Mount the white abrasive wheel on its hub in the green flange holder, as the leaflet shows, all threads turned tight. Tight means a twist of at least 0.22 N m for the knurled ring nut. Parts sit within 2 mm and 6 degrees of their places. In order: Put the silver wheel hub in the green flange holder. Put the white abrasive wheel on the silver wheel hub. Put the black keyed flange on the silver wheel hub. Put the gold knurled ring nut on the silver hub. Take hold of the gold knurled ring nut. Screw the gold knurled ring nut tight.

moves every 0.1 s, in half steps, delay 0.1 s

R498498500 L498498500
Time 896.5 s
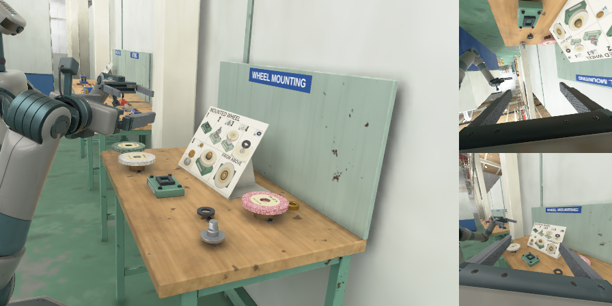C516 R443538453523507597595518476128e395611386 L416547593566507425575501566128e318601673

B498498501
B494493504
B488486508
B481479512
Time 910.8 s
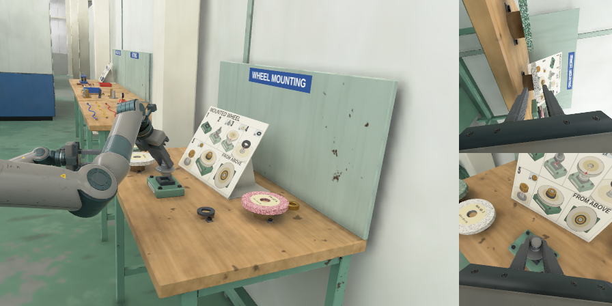C516 R452604555534577554585500448030e425585440 L389616601598500519500400500038e258634535

hold
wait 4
R499494494
R500494493
hold
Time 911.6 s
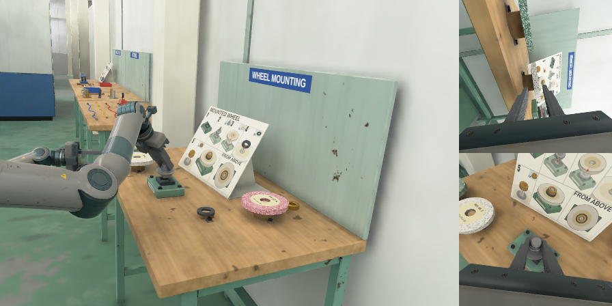C516 R452605555533577554585500448030e426585439 L389616601598500519500400500038e258634535

hold
hold
hold
R499502494503498499500
R497508493
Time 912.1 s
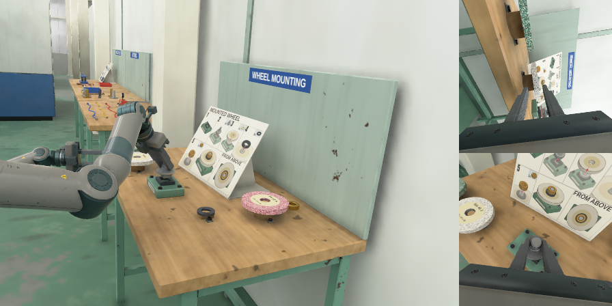C516 R452605555533577554585500448030e426585439 L389616601598500519500400500038e258634535

R498516492
R497518493
R499520494
R498518496
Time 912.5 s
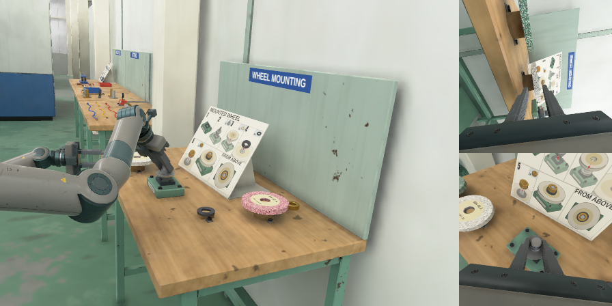C516 R452608555533576555586500449030e426588437 L389616601598500519500400500038e258634535

R499512497
hold
hold
hold
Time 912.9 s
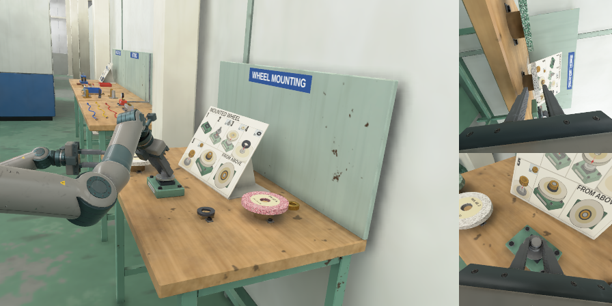C516 R452611555533576555586500449030e426589437 L389616601598500519500400500038e258634535

R499498497500500500525 L519494500
L537490502
L550490504
L553492506
L548494507e555494507
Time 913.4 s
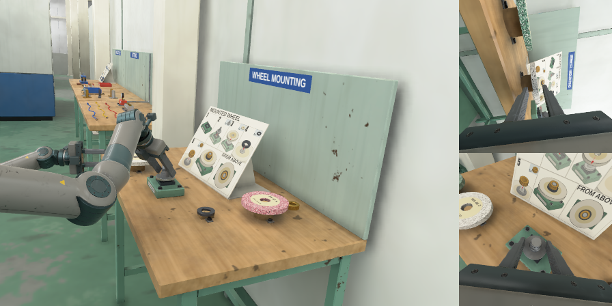C516 R452611555533577555586500449055e425589437 L395615601598500519500400500038e265633537

L542496506e549496506
L528498501e537498502
L516496501e522498503
Le512498500
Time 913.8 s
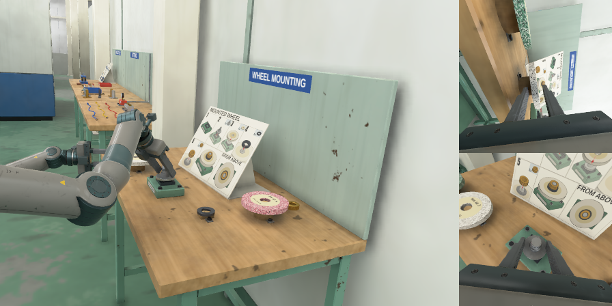C516 R452611555533577555586500449055e425589437 L401615603598500519500400500038e270633537

hold
hold
L499496497500500500462
hold
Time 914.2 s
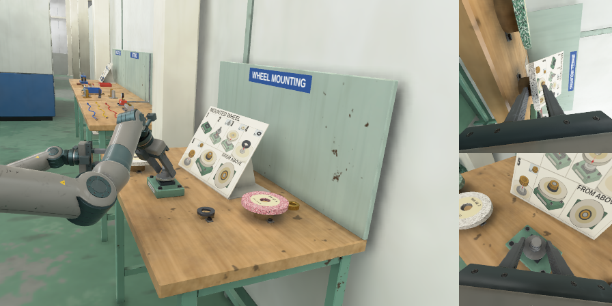C516 R452611555533577555586500449055e425589437 L402615603598500519500400500034e271632537

hold
hold
hold
hold
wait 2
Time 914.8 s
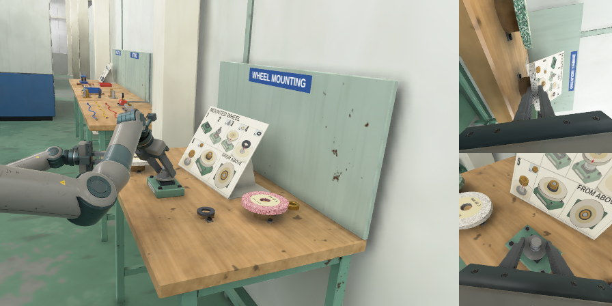C516 R452611555533577555586500449055e425589437 L402615603598500519500400500016e270632538

L501492496
L501492496500498500500
hold
L501492496
hold
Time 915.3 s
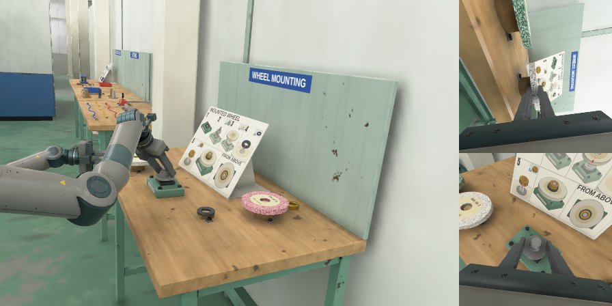C516 R452611555533577555586500449055e425589437 L402615603598501519501400500016e270632538

hold
hold
R492478483 L499470494
R486460467500500500528 L500444493
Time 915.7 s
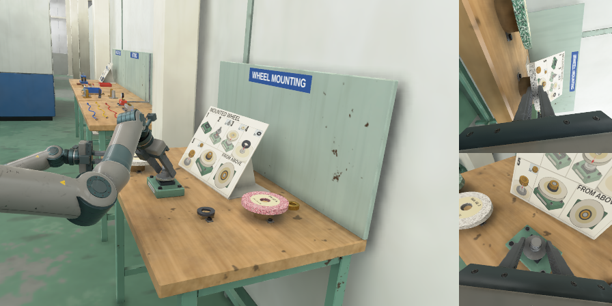C516 R452611554533577555586500449055e426589437 L402615602598502520502400501016e269631538

R492444440500504500500 L506410483
R505444415500508500500 L517392466e517480521
R534464396500512500500 L540410438502500494500e539500499
R561488387500516500500 L562440412503500492500e561524473
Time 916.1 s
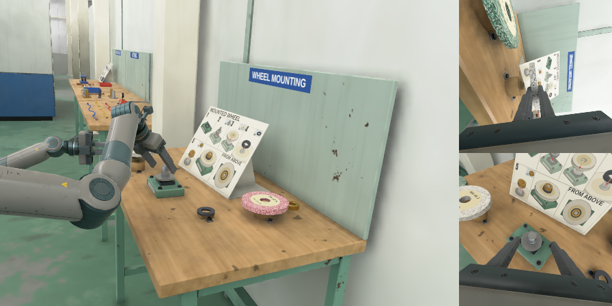C516 R452602543535576554584500446083e431589430 L404601599598502520502400501016e270628542

R580506385499518502500 L578470391e576542449
R588514383499520502500 L582484381502500494500
R590514384499520502500 L582488381
R588512383500520500500 L582490381
